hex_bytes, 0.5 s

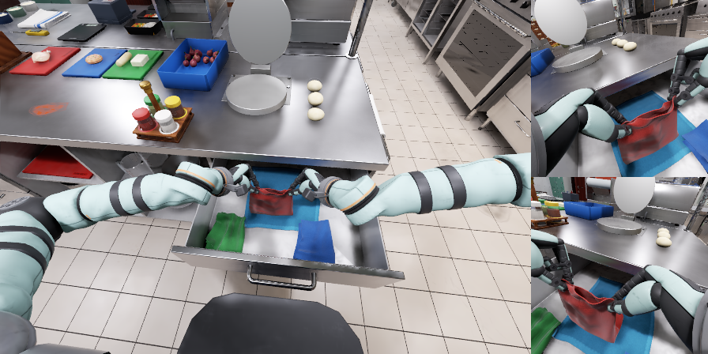R 63 465 283, -59 81 5, 11 2 99, 0, tips 12 32 106, 14 43 105, 5 38 53. L -32 470 294, 50 87 -7, -11 -2 -99, 0, tips 13 -31 105, 14 -43 105, 6 -38 53. Base. Head 6 46. Camera 1328, -1 82 57, 100 2 0

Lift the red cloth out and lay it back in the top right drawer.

7597148D489B7EA86EFFF80080080080080080080080080077F8F88D875B81B7A1FFF800800800800800800800800800800800800800800
